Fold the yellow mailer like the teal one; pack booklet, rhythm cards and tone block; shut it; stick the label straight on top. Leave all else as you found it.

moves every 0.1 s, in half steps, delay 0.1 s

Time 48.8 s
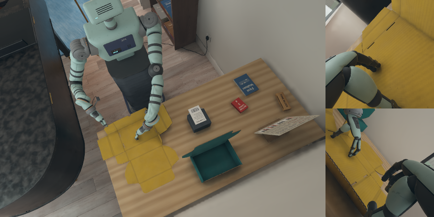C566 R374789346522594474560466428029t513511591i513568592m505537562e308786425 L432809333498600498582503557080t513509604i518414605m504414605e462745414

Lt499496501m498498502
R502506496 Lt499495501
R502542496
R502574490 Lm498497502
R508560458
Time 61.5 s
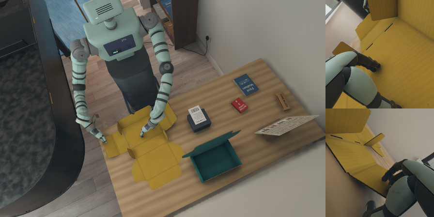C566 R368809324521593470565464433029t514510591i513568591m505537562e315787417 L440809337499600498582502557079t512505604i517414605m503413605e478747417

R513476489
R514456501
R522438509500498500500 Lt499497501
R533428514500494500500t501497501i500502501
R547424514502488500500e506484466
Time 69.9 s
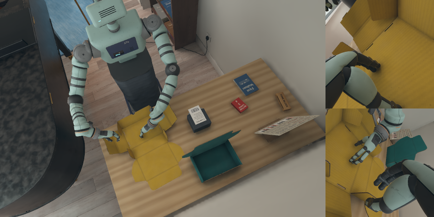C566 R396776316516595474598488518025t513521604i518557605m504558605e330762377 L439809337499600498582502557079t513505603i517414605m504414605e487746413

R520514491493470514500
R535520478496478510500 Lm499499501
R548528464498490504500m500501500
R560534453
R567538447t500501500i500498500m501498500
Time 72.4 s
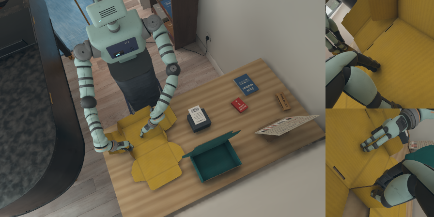C566 R413797305514595472592498540000t513536602i517546604m504547604e355757370 L440809337498600497582503557079t513505603i517414605m504414606e487746413

R489496529
R486498533502500502500 Lt502499500
R486502535506500502500
R488508535510500504500t504523488i499484492m500492497 Lt500498501m497501501
R488514531512500505500 Lt499497501m497503501
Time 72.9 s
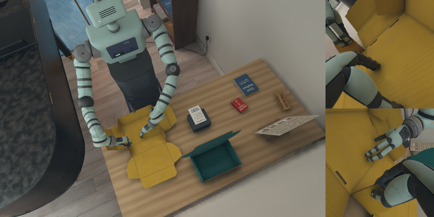C566 R410796313513595473592498539000t513536602i517546604m504546604e347763374 L439809337499600498582502557080t516506603i517414605m504409605e487746413

R487524529512500505500 Lt498497501m498504501
R487534527512498507500 Lt498497500m499505501
R489540521512498507500 Lt497497500m499506501
R491546516510500506500 Lm500507501
R494550510 Lm500508501
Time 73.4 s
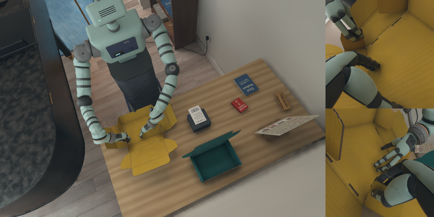C566 R407800320510598481592498539000t513537602i520547604m503546604e344766376 L439809337499600498582502557080t514506603i517414605m502408605e486746413

R496540504 Li501500500m501509501
R498526498504498502500 Lt498497501m502510502
Lm502511502
Lm502511502
Lt497496500m502510501
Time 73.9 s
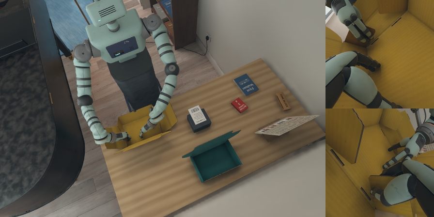C566 R406805323509598484592498540000t516538602i520548605m503546604e344768378 L439809337499600498582502557080t514507603i518414605m502411605e486746413

Lm502509501
Lm503508501
hold
Lt496497501m502507502
Lt496497500
Lt495497500m501505502
hold
Lm501504502
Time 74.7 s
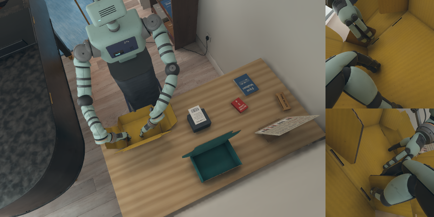C566 R406805323509598484592498540000t516538602i520548605m503546604e344768378 L439809337499600498582503558079t514506603i518414605m504416605e487746413

Lm501504502
Lm501503502
Lt494497500
Lm501502501
hold
hold
Lm501501501
Lt493497500
hold
Lm500500501
hold
hold
Lm501499501
hold
hold
Lm500498501
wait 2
Lm500497501
hold
Lt493498500
Lm501497500
Lm501496500
hold
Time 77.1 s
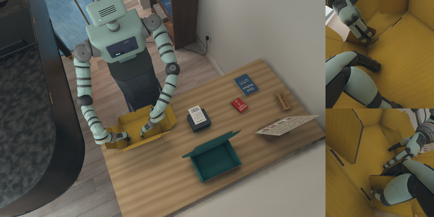C566 R406805323509598484592498540000t516538602i520548605m503546604e344768378 L439809337498600498582503558078t514505603i518414605m503415606e487746413

hold
Lm500495500
Lt492498499
hold
hold
Lm501495500
hold
Lm501494500
hold
Lm500494500
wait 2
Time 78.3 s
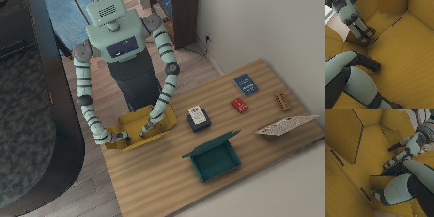C566 R406805323509598484592498540000t516538602i520548605m503546604e344768378 L439809337499600498582502558080t513505603i518414605m504411605e487746413

Lm500498500
Lt492497500
Lm500500501
Lm500501501
Lm500502501
Lm500502501
Lm500503501
Lm500504501
hold
Lm500505501
hold
Lm500506501
hold
Lm501507502
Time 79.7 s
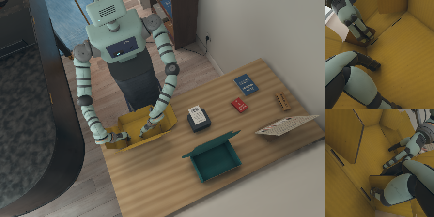C566 R406805323509598484592498540000t516538602i520548605m503546604e344768378 L439809337499600498582502558080t513506603i518414605m503411605e486746413

hold
Lm501508502
hold
Lm501509501
hold
hold
Lm501510502
hold
Lm501511502
hold
hold
Lm501512501
hold
hold
Lm500511502
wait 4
Lt496497500
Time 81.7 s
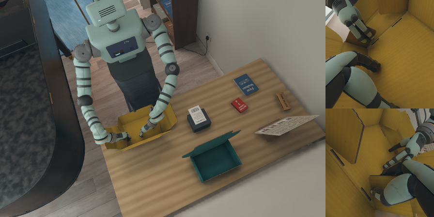C566 R406805323509598484592498540000t516538602i520548605m503546604e344768378 L439809337498600498582503558079t510505603i518414605m504414605e487746413

Lm500509501
Lt499498500m500508501
Lt501499500
Lt502499500
Lt503499501
Lt504499501m500508501
Lm499507501
R500512492500502502500 Lt505499501
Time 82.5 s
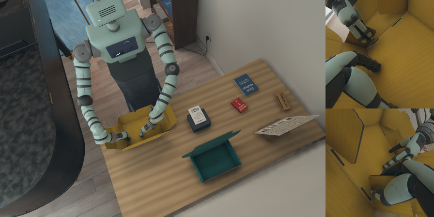C566 R406805323509598484592498540000t516538602i520548605m503546604e344768378 L439809337499600498582502557077t508504603i518414605m504415605e486746413

Lt506499501
Lt507499501
R500512494 Lt508500501m500506502
hold
Lt509500500
Lt510500500m499505501
hold
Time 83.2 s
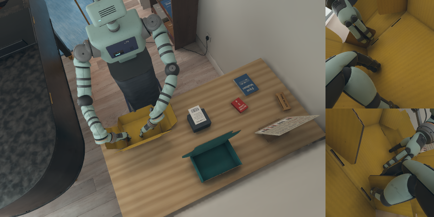C566 R406805323508598484592499539000t516538602i520548605m503546604e344768378 L439809337499600497583502556077t510504604i518414605m504414606e486746413

Lt510500500
hold
Lm499505501
hold
Lt504500500
hold
Lt503500500
hold
Lt502500500m499504501
hold
Lt501500500
hold
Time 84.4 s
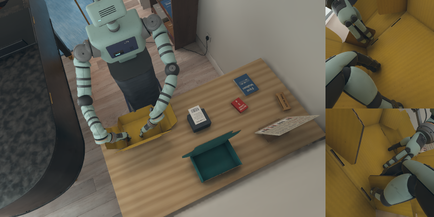C566 R406805323508598484592499539000t516538602i520548605m503546604e344768378 L439809337499600498582502557078t515504603i518414605m503414605e486746413

Lt501500500m499504501
Lt500499500
hold
hold
hold
Lm499504501
Lt499500500
Lm499503501
hold
hold
hold
hold
hold
hold
hold
hold
Lt499499500
Lm500502501
Lt498499500
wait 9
Lt497500500
hold
hold
Lt497499500
R496514500500512500500
R494518506498522500500
R494520504500518500500
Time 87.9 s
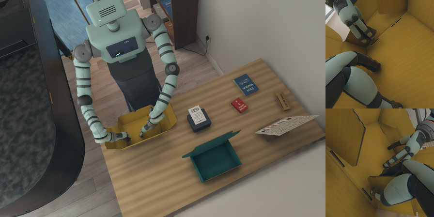C566 R405806323508598483594498534000t515538602i520548605m503547604e342769379 L439809337499600498582502557078t515504603i518414605m504413605e487746413

R494520502 Lt496499500
R496520502504502502500i496483492m501491495 Lm499502501
R496520500
R498516500
R500512500502500502500 Lt495499500
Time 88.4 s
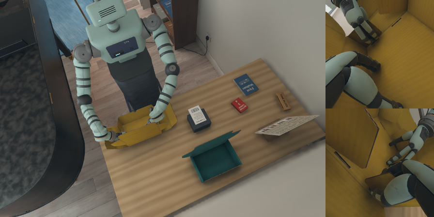C566 R404808324507598483596498529000t514537602i521547605m502547604e340772381 L439809337499600498582502557078t515504603i518414605m504414605e487746413

hold
Rt503522487
Lm498501501
hold
hold
Lt494499500
Rt504523487
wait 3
Lm499500501
hold
Lt494499499
hold
Rt505523487m502491497 Lt493498499
Lt493498500
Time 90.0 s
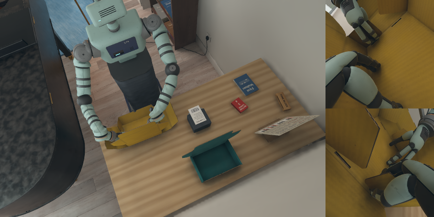C566 R404809324507598483596498529000t515537602i521546604m502547604e340772381 L439809337499600498582502557078t515504603i518414605m504414605e487746413

hold
hold
Lt492498500m498500501
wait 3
Rt506523487i495483492 Lm498499502
hold
Lt491498499
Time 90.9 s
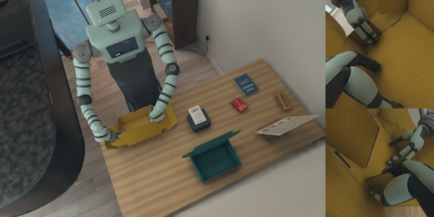C566 R404809324507598483596498529000t515537602i520546605m504547604e340772381 L439809337499600498582502557078t514504603i518414605m503414605e487746413

Lm498499501
R498510498
hold
hold
Lt495499500m498499500
Lt496499500
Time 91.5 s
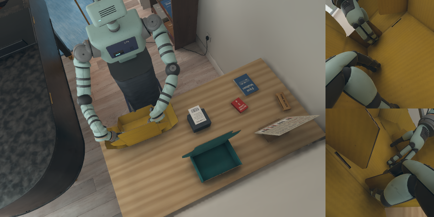C566 R404809324507598483596498529000t515537602i518547605m504547605e340772381 L439809337498600498582503557077t510503602i518414605m503413606e487746413

Lt497499500
hold
Ri498484492m500490495 Lt498499500
hold
Lt499500501
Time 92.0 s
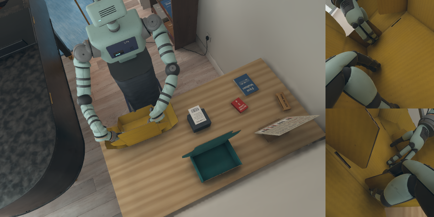C566 R404809324507598483596498529000t516537602i521546605m505547605e340772381 L439809337499600498582502557077t511503603i518414605m504413605e487746413

hold
Lt500500501
hold
Rt506524486
Lt500499500
L506514504t501490502i500505500m500505500
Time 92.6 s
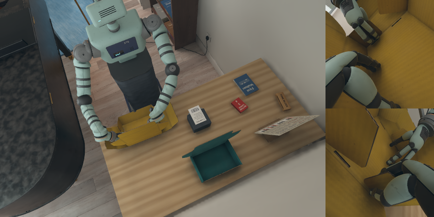C566 R404809324507598483596498528000t517537602i524545604m505547604e340772381 L439809337499600498582502557077t512504603i518414605m503413605e487746413

L506498504t501485501i500511500m500511500
L506472506494500498500t501485501i500512500
L505438514482502491500i500511500m501512500
L507420528477506485500t500492500i500512500m500512500
L510424537475506483500t500493500i500512500m500512500e559424515
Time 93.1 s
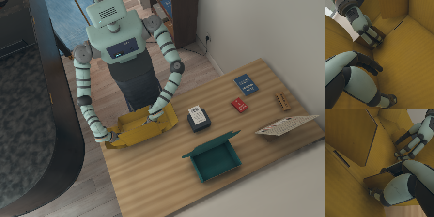C566 R404809324507598484596498529000t517536602i524545604m505547604e339772381 L441798339506599488583502555047t513488605i518430606m503427605e498737415

L518438541475504483500t500493500i500511500m500512500
L528454551475506481500t500497500i500503500m500501500
Rt506525486i493484492 L537472560475506481500t501484497i499510498m500505499
L545492562475506483500t500499500i500502500m500504500
L547512556475506483500t500499500i500503500
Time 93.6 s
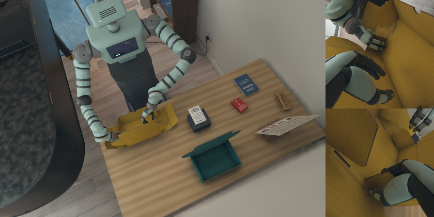C566 R404809324507598484596498529000t517537602i518547605m505547604e339772381 L450788353521590462586500550022t513475604i517443605m503438605e514726425

Rt507524485i499484492 L540528542475506481500t500504501m500504501
L525540527475504481500t500496500i500503500m500500499
L511550517475504483500t500500501i500501500m500502500
L502554508479504485500t500496499i500503499m500502499
L500554502t500501500i500499500m500502500
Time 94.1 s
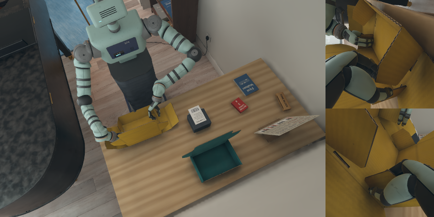C566 R404809324507598484596498529000t518538602i518547605m505547604e340772381 L457797359532576443588498547022t513477605i518444605m503441605e520738434

L500542496t500499500i500499500m500500501
L503522484t500496499i500502500m500501500
Rt505523486m499490495 L507510476t501489497i500506498m500502499
L509508474t500501500i500501500m500502500
L509508474
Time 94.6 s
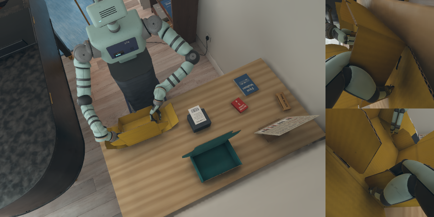C566 R404809324507598483596498529000t517538602i518547605m504547604e340772381 L458805355533574441588497547013t513471603i518447604m503444605e518746435

L509508474t499508502
Ri499484493m501491496 L497508472t500503501i500498501
L471508469t501494498i500503499m500502499
L463510474t502484495i500508497m500505498
L477514487t502478492i499513495m500507497
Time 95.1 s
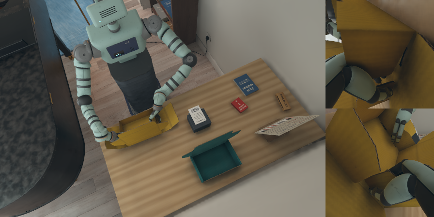C566 R404809324507598484596498529000t517538602i517547605m504547605e340772381 L456807348533574442588497546016t513475604i518446605m503445605e513746430

L494514496t502482493
Lt502486494i499509497m500504498
Lt502485493i500511496m500503499
Lt502484493i500513495m501504499
Rt505523487m500490495 Lt502484492i500515494m501504499
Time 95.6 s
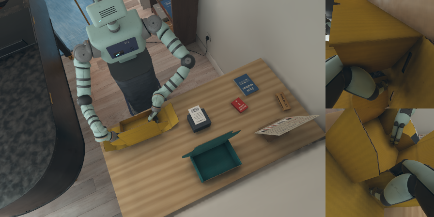C566 R404809324507598484596498529000t517538602i517547605m504548605e340772381 L454809347533575443588497547000t514463600i517452603m503452602e510747428

Lm500504499
Lt502483492
hold
Rt504519490i500487494m500492496 L500508500496500498500t502483491
Rt502508497i500495499m500497499
Rt500499500i500501500m500501500
Rt500499500
Rt500499500i499502500m500502500
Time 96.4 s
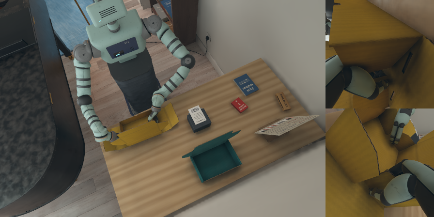C566 R404809324507598484596498529000t516536603i518547605m503548605e340772381 L454808347533575442589497546000t514463601i518452603m503454602e510747428

Rt500499499i500503500m500502500
Rt501498499i500504500m500503500
Rt501497500i500505501
Rt501496500i500506501
R498496500t499486502i500513502m500506501
R498480500t498487502i500512502m500503500
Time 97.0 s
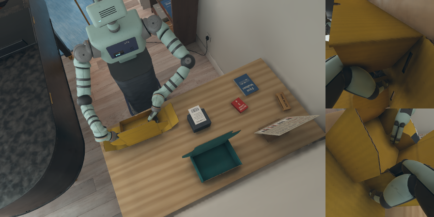C566 R404809324507598484596498529004t516534602i517549604m503552605e340772381 L454808347533575442589497546000t514463601i518452603m503454602e510747428

R498452502504512500500t496480502i500513501m500508500
R494428506508526500500i500510500m500511500
R488422507512530499500t498488501i500508500m500513501
R482426507512532499500m500509500e472480495
R468442504512532499500t500497500
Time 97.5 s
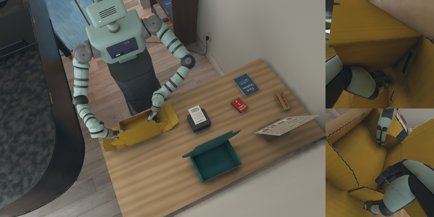C566 R402795325504599488599497513040t513513604i517567606m503564605e334768380 L454808347533575442589497546000t514463601i518452603m503454602e511747428

R452460504512530499500
R436476501512530499500
R426486498512532499500
R422492498512532499500
R420494498512532501500
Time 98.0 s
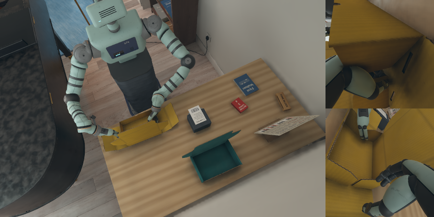C566 R388785326503600498598496482046t513510604i517569606m503569605e320764383 L454808347533575442589497546000t514463601i518452603m503454602e511747428

R420496498512530501500e453494528
R420500498510530500500
R424512494510530500500
R430524493512530499500
R446530491510524498500
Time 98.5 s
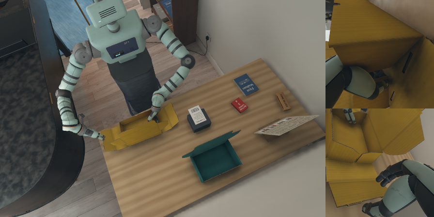C566 R365786325505600507589499454046t513510604i517569606m503569605e306762391 L454808347533575442589497546000t514463601i518452603m503454602e511747428

R466536490506518500500
R490548496508520498500
R510560504514526495500
R518564509516528491500e521540517
R525560513514526491500t500499500i500501500m500501500
